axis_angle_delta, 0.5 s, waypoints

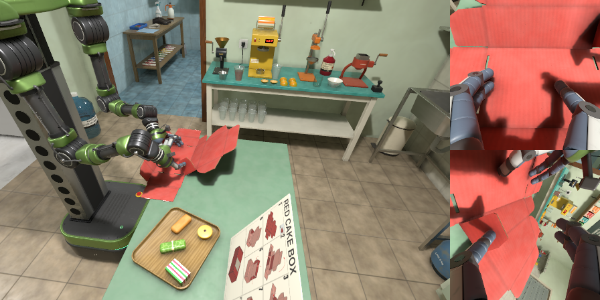R 563 -117 889, 29 86 -42, -36 50 79, 99, tips 0 -58 146, 12 58 147, -12 57 147. L 506 -9 801, 69 -1 -72, -8 -100 -6, 100, tips 0 59 145, 12 -58 146, -12 -59 146. Base. Camera 832 -905 1534, -7 79 -61, 99 12 4

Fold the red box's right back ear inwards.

right position: -2.9 -6.5 -1.7; rotation: -0.35 0.29 -0.89 17.8; gripper: 9.9; thumb: 0.0 0.1 0.0; index: 0.0 0.0 0.0; middle: 0.0 0.0 0.0
left position: 0.0 0.1 -1.2; rotation: 0.45 0.87 0.19 1.1; gripper: 8.6; thumb: 0.0 -0.9 0.1; index: 0.0 0.1 0.1; middle: 0.0 1.8 0.3
base: 0.0 0.0 0.0
